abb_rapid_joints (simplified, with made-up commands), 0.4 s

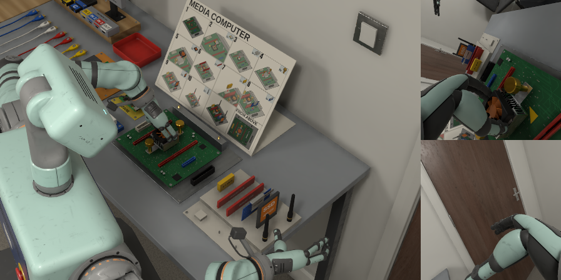R joints 1 14 -12 143 11 -72 111, 439 -177 257, 72 60 -34, 67 -74 11, 81, tips 13 -10 103, 18 89 104, 3 90 105. L joints 3 73 -16 100 117 -56 -65, 399 396 60, 27 8 -96, -27 96 1, 43, tips 10 -8 104, 16 -64 105, 3 -65 104. Torso joints 290. Base. Camera -85 -733 1306, 34 61 -72, 88 -48 1
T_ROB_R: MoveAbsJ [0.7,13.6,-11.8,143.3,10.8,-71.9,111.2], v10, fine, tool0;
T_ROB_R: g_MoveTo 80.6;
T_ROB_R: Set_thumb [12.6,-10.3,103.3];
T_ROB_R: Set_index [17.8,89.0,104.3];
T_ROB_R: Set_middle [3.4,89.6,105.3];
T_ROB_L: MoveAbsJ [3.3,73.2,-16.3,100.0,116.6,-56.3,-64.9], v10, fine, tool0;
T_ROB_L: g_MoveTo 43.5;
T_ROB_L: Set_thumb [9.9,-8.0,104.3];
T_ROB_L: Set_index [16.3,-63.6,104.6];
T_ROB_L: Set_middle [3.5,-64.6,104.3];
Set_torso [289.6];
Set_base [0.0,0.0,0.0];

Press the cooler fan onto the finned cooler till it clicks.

T_ROB_R: MoveAbsJ [0.8,13.5,-11.8,143.3,10.9,-72.0,111.2], v10, fine, tool0;
T_ROB_L: MoveAbsJ [3.6,73.2,-16.5,99.9,116.7,-56.7,-64.8], v10, fine, tool0;
T_ROB_L: g_MoveTo 45.4;
T_ROB_L: Set_thumb [9.3,-7.0,104.3];
T_ROB_L: Set_index [15.9,-65.1,104.8];
T_ROB_L: Set_middle [3.3,-66.1,104.5];
